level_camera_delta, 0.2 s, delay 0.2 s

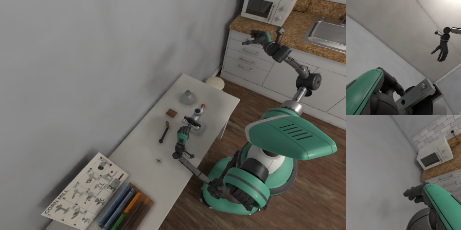R 361 632 850, -79 27 55, 58 2 82, 96, tips 15 -12 123, 21 106 124, 4 106 125, -13 107 122, -28 104 102. L 19 1059 535, 45 -4 89, 5 100 2, 8, tips 15 -32 124, 15 -64 125, 7 -45 62, -10 -43 56, -22 -42 51. Base. Camera 1257, -8 86 51, 100 9 0

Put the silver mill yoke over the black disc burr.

R500500500 L507499508500500500492t507467485i506531486m500500500r500500500l501501500 B500500500
